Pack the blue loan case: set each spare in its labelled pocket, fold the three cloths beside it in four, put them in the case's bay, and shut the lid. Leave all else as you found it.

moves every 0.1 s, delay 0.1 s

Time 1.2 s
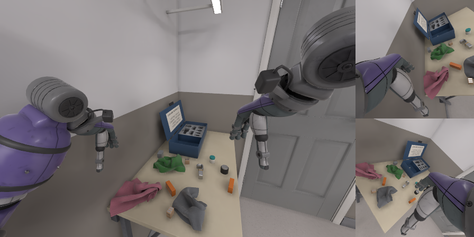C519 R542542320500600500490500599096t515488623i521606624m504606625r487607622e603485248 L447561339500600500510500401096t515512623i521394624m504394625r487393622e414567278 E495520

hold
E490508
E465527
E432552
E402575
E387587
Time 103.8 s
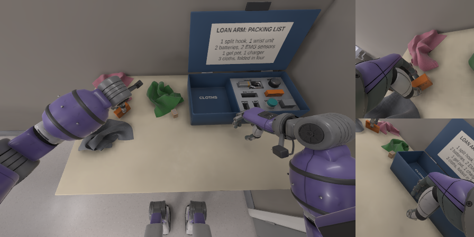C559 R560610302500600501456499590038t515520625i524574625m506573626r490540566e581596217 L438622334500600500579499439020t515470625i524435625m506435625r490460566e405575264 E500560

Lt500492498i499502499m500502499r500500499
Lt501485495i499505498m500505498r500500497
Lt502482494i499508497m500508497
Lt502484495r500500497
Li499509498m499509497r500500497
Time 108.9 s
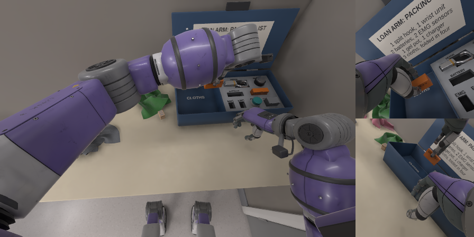C559 R560610302500600501456500590038t515520625i524574625m506573626r490540566e582596216 L536593347500600500515500401017t515468624i524436626m506436625r490458556e469552301 E500560

B502470484
B502474487
B502481490
B501489494
B500496497
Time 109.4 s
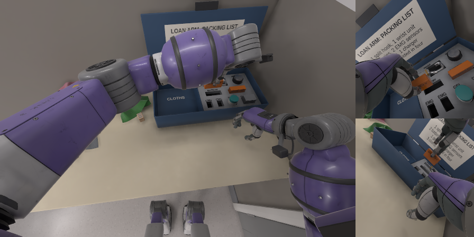C559 R560610302500600501456499590038t515520625i524574625m506573626r490540566e580596216 L535593347500600500515500401017t515468624i524436626m506436625r490458556e467552300 E500560

hold
hold
R500500500 Lt503485496i498509497r500499500
hold
L500500500
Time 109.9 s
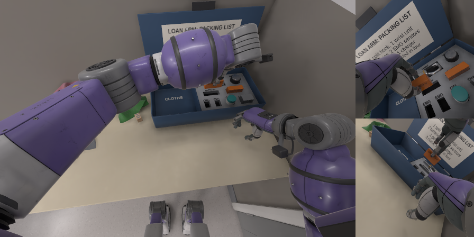C559 R560610302500600501456499590038t515520625i524574625m506573626r490540566e581596216 L536593347500600500515500401017t516468624i524436625m506436625r490457556e467552300 E500560

hold
hold
L501502501
L503504503e502496501
L504507504t501484495e503494502
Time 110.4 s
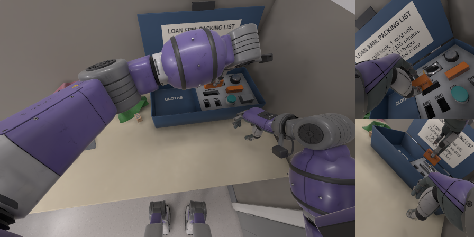C559 R560610302500600501456500590038t515520625i524574625m506573626r490540566e581596216 L536593348500600500515500401017t516469625i523437625m506437625r490457556e468552300 E500560

L504509504e504495501
L504511504e504497500
L503511504e504497500
L502512503e501499499
L502512501e501500499
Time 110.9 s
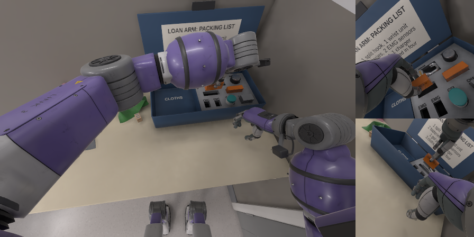C559 R560610302500600501456499590038t515520625i524574625m506573626r490540566e581596216 L538599350500600500515500401017t516469625i523437625m506437625r490457556e470550301 E500560

L501512500e501502499
L500511500
L499509500
L500506500
L500503500
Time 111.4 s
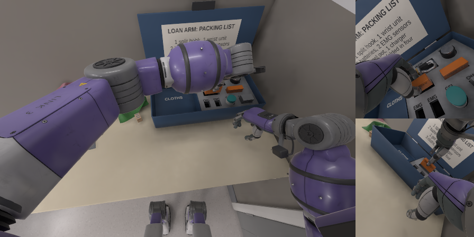C559 R560610302500600501456500590038t515520625i524574625m506573626r490540566e581596216 L538604350500600500515500401017t516469625i523437625m506437625r490457556e470552300 E500560

L500501500t500484495i499508497
hold
hold
L500501500
L500502500
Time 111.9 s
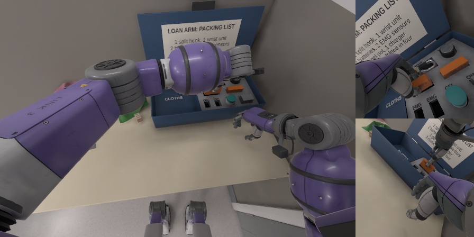C559 R560610302500600501456499590038t515520625i524574625m506573626r490540566e581596216 L538605350500600500515500401017t515469625i523437625m506437625r490457556e470552300 E500560

L500504500
L500504499
L500504499
L500504500
L500504500
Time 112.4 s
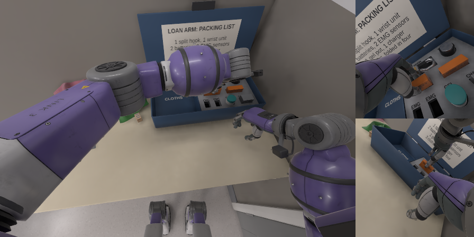C559 R560610302500600501456500590038t515520625i524574625m506573626r490540566e581596216 L538607350500600500515500401017t515469625i523437625m506437625r490457556e470553299 E500560

L500504500
L500503500
L500504500
L500504500
L500504500
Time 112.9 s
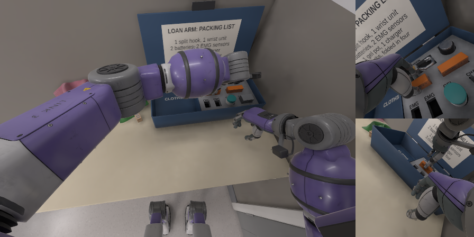C559 R560610302500600501456500590038t515520625i524574625m506573626r490540566e581596216 L538609350500600500515500401017t515469624i523437625m506437625r490457556e471554299 E500560

L500504500
L500504500
L500503500
L500500500
hold
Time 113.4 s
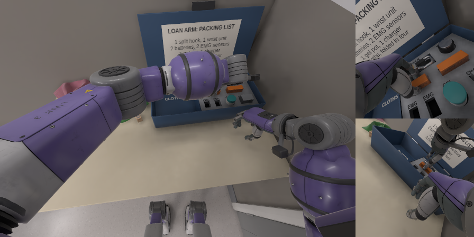C559 R560610302500600501456500590038t515520625i524574625m506573626r490540566e581596217 L538611350500600500515500401017t515469624i523437625m506437625r490457556e471555299 E500560

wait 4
L499500500t501489497i500505499m500505498
Lt500498500i500501500m500501500
Lt500501500i500499500m500499500
Lt500501500i499499500m500499500
Lt500502500i500498500m500498500
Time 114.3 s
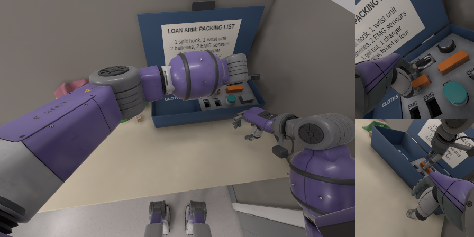C559 R560610302500600501456499590038t515520625i524574625m506573626r490540566e581596216 L538610350500600500515500401021t515471625i523435625m506435625r490457556e471555299 E500560

Lt500502500i500497500m500497500
Lt500504500i500496500m500496500
Lt500504500i500498500m500498500r500501502
Lr500502506
Lr500503507
Lr500502506
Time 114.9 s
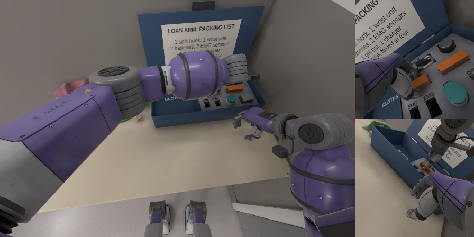C559 R560610302500600501456499590038t515520625i524574625m506573626r490540566e581596216 L538611350500600500515500401028t515475625i524432625m507432625r490458560e471555299 E500560

Lr500501504
L500499500m500499500r500500503
L500496500
L500492500
L500488500
